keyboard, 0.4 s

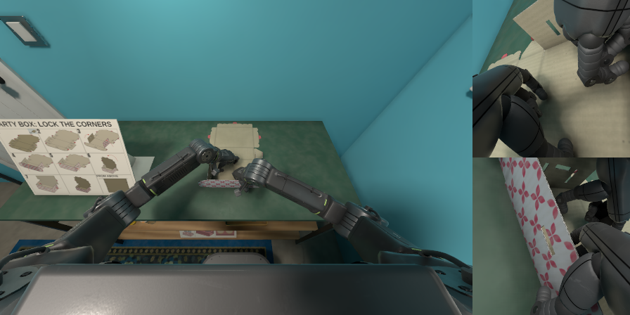R 19 595 288, 8 99 -12, -55 15 82, 21, tips 14 16 91, 14 62 91, 5 37 62, -8 34 56, -18 33 51. L -35 603 382, 0 100 0, -82 0 -57, 36, tips 15 -6 93, 13 -73 94, 5 -37 63, -8 -34 55, -18 -33 50. Base. Head 0 54. Camera 605, 0 81 59, 100 0 0

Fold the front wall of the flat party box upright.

R> d1 f7 s2 k1 x1 L> x1 index 0 1 1
